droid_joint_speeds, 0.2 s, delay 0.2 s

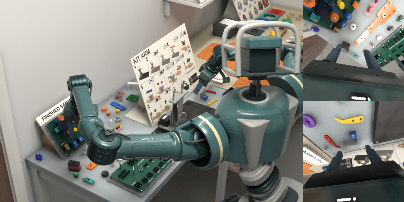R joints 95 60 -93 116 -102 73 42, 483 -225 853, 37 11 -92, -28 96 0, 71. L joints 134 71 -124 97 -76 96 -22, 425 422 933, 1 0 -100, -70 -71 0, 71. Torso joints 253. Base. Camera -752 1075 1935, 65 -53 -54, -63 -77 0

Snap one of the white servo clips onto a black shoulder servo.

[-0.16, 0.07, -0.07, 0.01, -0.15, -0.13, 0.04, 0.35, -0.02, 0.02, -0.01, 0.02, -0.02, -0.03, 0.00, 0.35, 0.014, 0.000, 0.000, 0.00]
